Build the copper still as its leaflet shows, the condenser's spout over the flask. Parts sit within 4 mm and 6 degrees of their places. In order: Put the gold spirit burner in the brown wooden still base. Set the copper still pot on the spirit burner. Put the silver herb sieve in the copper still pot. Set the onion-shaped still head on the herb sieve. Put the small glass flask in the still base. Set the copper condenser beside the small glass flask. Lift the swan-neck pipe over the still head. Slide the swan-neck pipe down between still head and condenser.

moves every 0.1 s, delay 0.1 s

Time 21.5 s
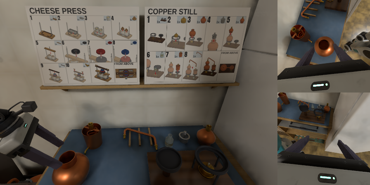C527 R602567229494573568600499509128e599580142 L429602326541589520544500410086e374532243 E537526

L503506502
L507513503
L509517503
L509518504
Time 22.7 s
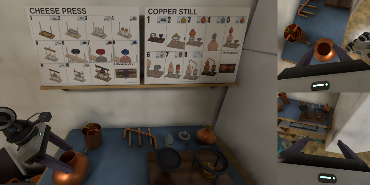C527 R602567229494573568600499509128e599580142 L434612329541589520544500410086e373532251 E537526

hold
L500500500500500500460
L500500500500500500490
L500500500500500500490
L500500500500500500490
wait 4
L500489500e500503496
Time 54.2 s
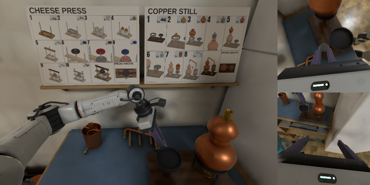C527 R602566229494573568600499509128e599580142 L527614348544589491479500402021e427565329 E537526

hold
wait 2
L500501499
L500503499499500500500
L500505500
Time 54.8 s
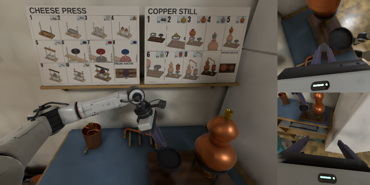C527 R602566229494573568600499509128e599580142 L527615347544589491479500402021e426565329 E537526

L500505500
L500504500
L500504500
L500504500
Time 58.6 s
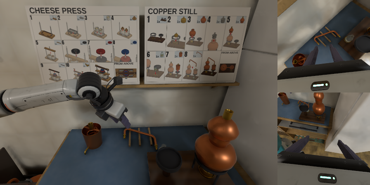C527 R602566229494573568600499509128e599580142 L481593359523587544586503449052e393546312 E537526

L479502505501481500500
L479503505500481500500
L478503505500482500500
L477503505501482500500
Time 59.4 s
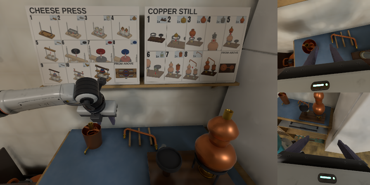C527 R602566229494573568600499509128e599580142 L462596363497585552600501504052e391544310 E537526

L475504505500481500500
L475504505501481500500
L475504505501483500500
L476503505500484499500
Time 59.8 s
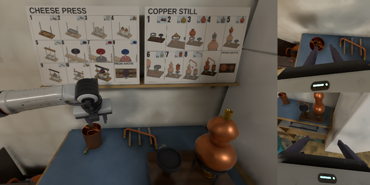C527 R602566229494573568600499509128e599580142 L451597366483585550595501531052e391544309 E537526

L481503504500487499500
L487502502500490500500
L493501501
hold
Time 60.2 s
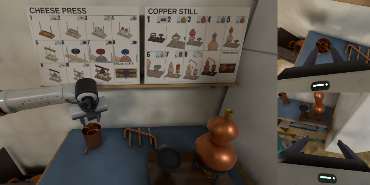C527 R602566229494573568600499509128e599580142 L442599367474585546587500550052e390543309 E537526

hold
hold
L498509504500500500500
L495517508
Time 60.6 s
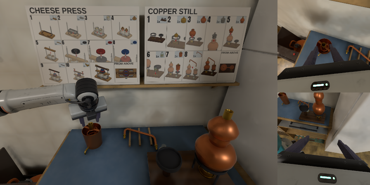C527 R602566229494573568600499509128e599580142 L442599368473585545586500551052e390543309 E537526

L493520510
L494518510
L495516508
L496514507
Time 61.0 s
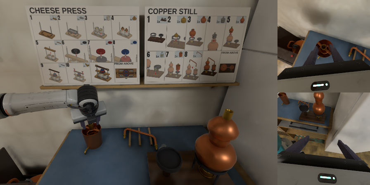C527 R602566229494573568600499509128e599580142 L439607372473585545586500551052e390544308 E537526

L498508504500500500500
hold
L500500500
L500500500500500500460
L500500500500500500460
L500500500500500500460
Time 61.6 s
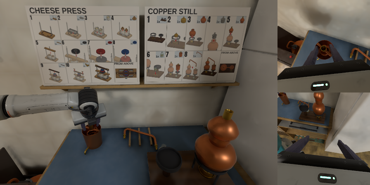C527 R602566229494573568600499509128e599580142 L438610373473585545586500551052e390544309 E537526

hold
L500500500500500500467
hold
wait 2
L500488500
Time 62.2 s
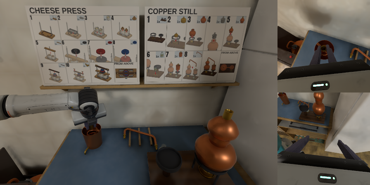C527 R602566229494573568600499509128e599580142 L438610373473585545586500551023e390544309 E537526

L501476500500501500500
L507468500501505500500
L512467497501510500500
L517470496501514500500
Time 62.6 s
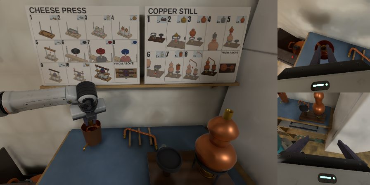C527 R602566229494573568600499509128e599580142 L440602373475585546588500548023e390543308 E537526

L521474496501516500500
L524478495500518500500
L524479494500519500500
L525480493501519500500
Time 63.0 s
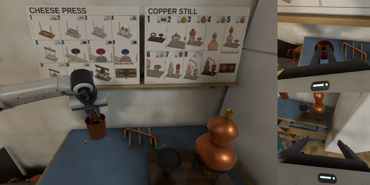C527 R602566229494573568600499509128e599580142 L448591371486585550597500526023e389542307 E537526

L525482492500518500500
L525483492500518500500
L525484491500519500500
L525486490501519500500
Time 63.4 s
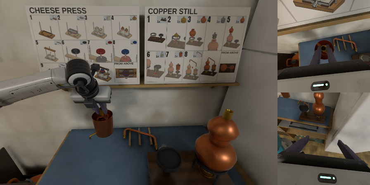C527 R602566229494573568600499509128e599580142 L459583368501585552600500498023e390542307 E537526

L526487490501518500500
L526488489500518500500
L526489489500519500500
L525489489500519500500
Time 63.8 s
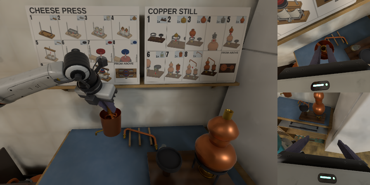C527 R602566229494573568600499509128e599580142 L471578363515585550595501469023e391543310 E537526

L526490487500519500500e506502506
L526491487500518499500e506501507
L526492487500518499500e507502508
L525494487500519500500e508503509
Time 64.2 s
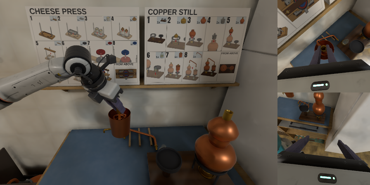C527 R602567229494573568600499509128e599580142 L482575358529585543582500443023e394545313 E537526

L525494486501519500500
L525494485501518500500
L524494485500518500500
L524495486500519500500
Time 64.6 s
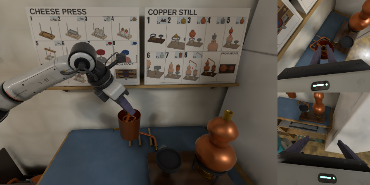C527 R602567229494573568600499509128e599581142 L493573352540585533563501422023e399547317 E537526

L524496486500519499500
L523496485500518499500e514503510
L522496485500518500500e516502511
L522496486500518500500
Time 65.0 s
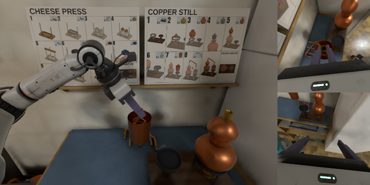C527 R602567229494573568600499509128e599580142 L504571346548585520538500408023e405549322 E537526

L522497487500519499500
L520498487500519499500
L519498487501518500500
L519498487501518500500
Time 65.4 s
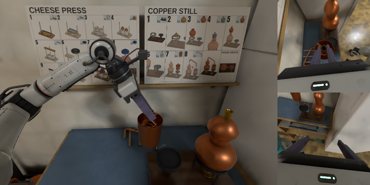C527 R602566229494573568600499509128e599579142 L513569340552585505510500401023e414550327 E537526

L519498487500518500500
L517499488500518500500
L515500488500518499500
L514501489500518499500
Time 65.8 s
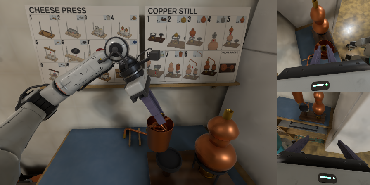C527 R602566229494573568600499509128e599579142 L521569335551585491482500402023e424552331 E537526

L513502490500519500500
L512502491500519500500
L510503492500517500500
L507506494501514500500
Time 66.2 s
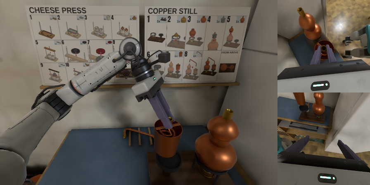C527 R602566229494573568600499509128e599579142 L527570330547585476455500411023e434554334 E537526

L505509495501511500500
L503514497500507500500
L501516499499504500500
L500510499
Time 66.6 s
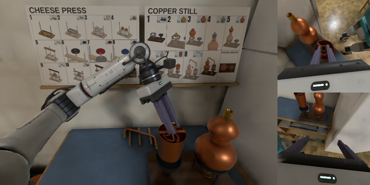C527 R602566229494573568600499509128e599580142 L530575328542585469440500420023e438556334 E537526

hold
L500499500
hold
hold
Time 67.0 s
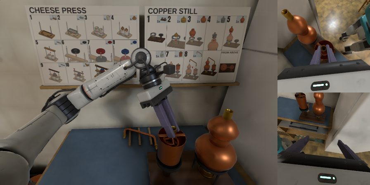C527 R602566229494573568600499509128e599580142 L530578328541585468439500421023e438557334 E537526

L500500499500500499500
L500502498
L500503499
L500503500
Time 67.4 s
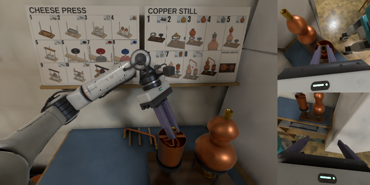C527 R602566229494573568600499509128e599580142 L530579327542585468439500421023e438558334 E537526

L500504500
L499504500
L499504500
L500504500
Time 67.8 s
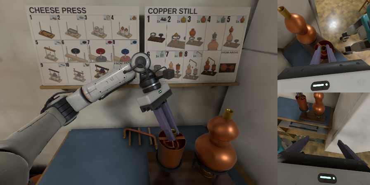C527 R602566229494573568600499509128e599580142 L530581328542585468439500421023e437559333 E537526

L500502500500501500500
L500501500500501500525
hold
hold
hold
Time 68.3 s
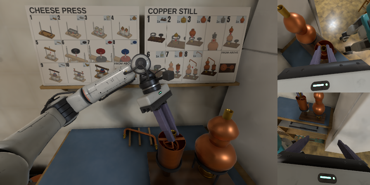C527 R602566229494573568600499509128e599580142 L530582328542585467438500421023e437559333 E537526

hold
hold
hold
hold
L495490503
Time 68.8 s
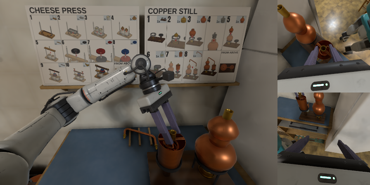C527 R602566229494573568600499509128e599580142 L530582328542585467438500421048e437559333 E537526

L490481507
L487475511
L486475513501499500475
L486485516503498501500
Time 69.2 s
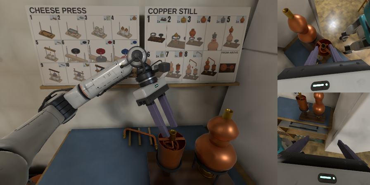C527 R602566229494573568600499509128e599580142 L527575330542585468438500421048e436556334 E537526

L486497521505496502500
L485511528508494504500
L484522533511493506500
L484532532513493508500
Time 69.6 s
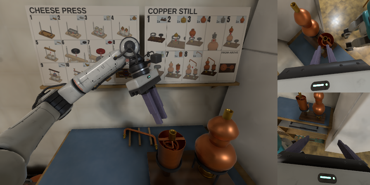C527 R602566229494573568600499509128e599580142 L520573340541588477443505418023e432553333 E537526

L486539529514493509500
L490543526514494510500
L492545524513494511500
L494545526512494511500
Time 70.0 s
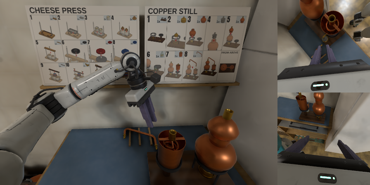C527 R602566229494573568600499509128e599580142 L514590353530595499450514415023e429555332 E537526

L494543529511493511500
L494541533511492511500
L494539535511491510500
L495536535510491509500
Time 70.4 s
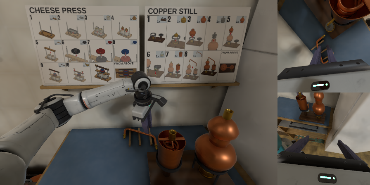C527 R602566229494573568600499509128e599580142 L511609366512598517456521413023e433560332 E537526

L496532534509491509500
L497524527507493507500
L498516519505495505500
L498508510503497502500
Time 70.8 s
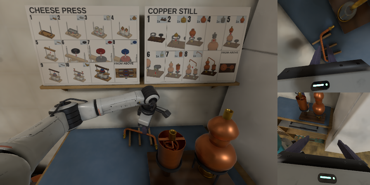C527 R602566229494573568600499509128e599579142 L509623379496595530464526411023e441564333 E537526

L500502504
hold
hold
L500507502
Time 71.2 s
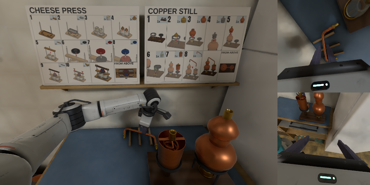C527 R602566229494573568600499509128e599580142 L509625382494595532466528410023e443564333 E537526

L499515504
L499518505
L499517505
L499515505
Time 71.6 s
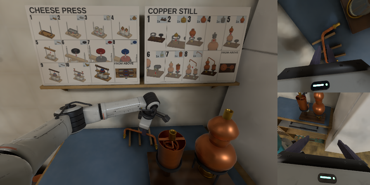C527 R602566229494573568600499509128e599580142 L508631384494595532466528410023e444566332 E537526

L499513505
hold
L500503500
hold
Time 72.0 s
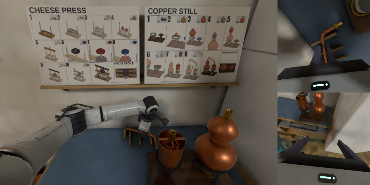C527 R602566229494573568600499509128e599580142 L508635385494595532466528410023e444568332 E537526

L500500500500500500477
hold
hold
hold
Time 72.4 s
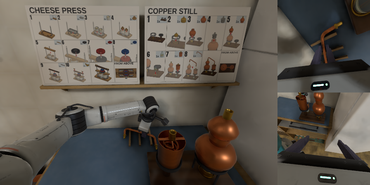C527 R602566229494573568600499509128e599580142 L508636386494595532466528410012e444568332 E537526

hold
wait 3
R497508510501500504460 L500489498
R493517521503499509460 L501478496
R489523531505499513460 L501470492501502499500
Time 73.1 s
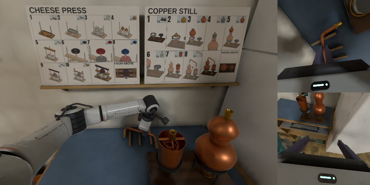C527 R601569232491572569599504510128e599580142 L508632385494595532466528410011e444567332 E537526

R486524538505500516460 L499467487501504498500
R482521544504500518460 L496468485501508496500
R479516547504500518460 L494471485502512495500
R476506549503501518460 L494472485503514493500
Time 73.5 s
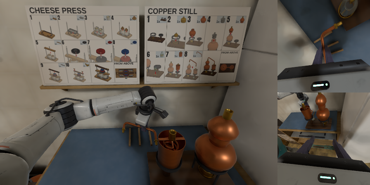C527 R594579250473563572595528512071e597583144 L507619379502594535459532415011e437563333 E537526

R474496548501501517475 L495472484503515492500
R476487541499501514500 L497474485503514493500
R480482533498502511500e524484529 L498477487502512494500
R481478529498502509500e517506544 L499477487502512494500
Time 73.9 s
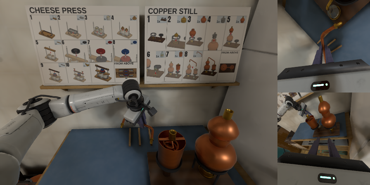C527 R583576268460556572587549511036e609574151 L506607373519591538446542427011e422558329 E537526

R478471530497502509500e514516561 L501475485502513493500
R476464530495502508500e515505568 L502473483502515492500
R476460529494502507500 L504470483502516492500
R477459528493501507500 L505469481502516492500
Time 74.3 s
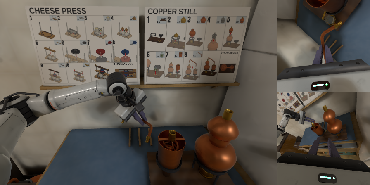C527 R573563281454556569580560505036e616576176 L506596366537586535437551441011e411554325 E537526

R478458529493501508500 L507469481502516492500
R479458530494501509500 L508470481501516491500
R481459531494500510500 L509470480501516491500
R482459532493500511500 L510470480502516492500
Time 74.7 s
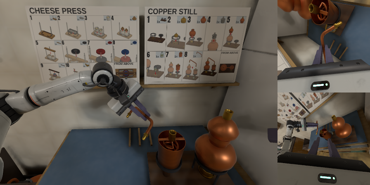C527 R563545294448557564572569496036e619565203 L509582358555579526432561459011e403550320 E537526

R484459534493500512500 L511470480502517492500
R485460536494499513500 L512470480501517492500
R487461538494499514500 L513470480501516492500
R490461538494499514500 L515470480501516492500
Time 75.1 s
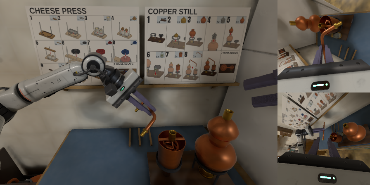C527 R556527310437554556558581489036e613552224 L514569349569571512432570478011e401548318 E537526

R492463538495499515500 L515470480501516492500
R494466537495499515500 L514471480501517492500
R497473531496499513500 L513472482501517491500
R499482522498500509500 L513471483501516491500
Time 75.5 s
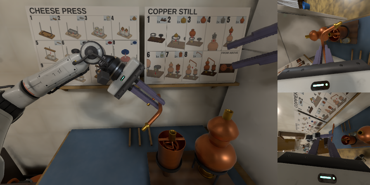C527 R552512325425544548540590481036e602538239 L521556340578562494438578496011e404548321 E537526

R501491511 L513471483501516491500e514501509
L512472484502516491500
L512473486502515491500
L511473488502515492500
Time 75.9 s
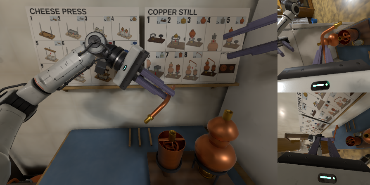C527 R552509330422541548535591480036e598533243 L526544333582551476450586512011e410550325 E537526

R500500500500500501500 L510473489502516491500
L510475489502516491500
L510475491502515491500
L509475492502515490500
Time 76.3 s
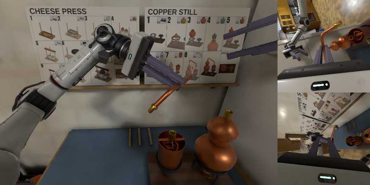C527 R552509330422540548534592480036e598534243 L530532328580541457466591525011e422551330 E537526

L508476493502515490500
L508477495503515491500
L507478497503514491500
L506481498502512491500
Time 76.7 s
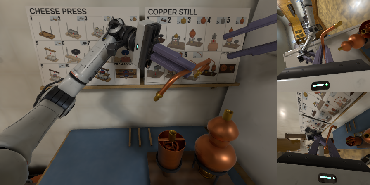C527 R552509330422540548534592480036e598534243 L534522326574532441487593534011e436551334 E537526

L504485499501510493500
L503489500501507495500
hold
R500500500
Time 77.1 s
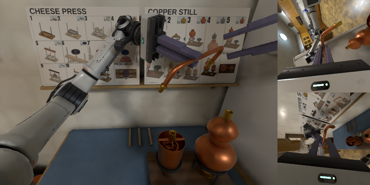C527 R552509330422540548534592480036e598534243 L536516325568527432500593537011e446548336 E537526

hold
L500500500
R499501501
R492504505
R485508509500499500500
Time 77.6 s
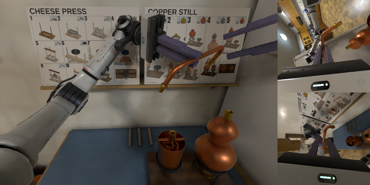C527 R552509330422540548534592480036e598534243 L536516325568527432500593537011e446548336 E537526

R483509510
R485509510
R486507508e492508507
R487506507e493506506
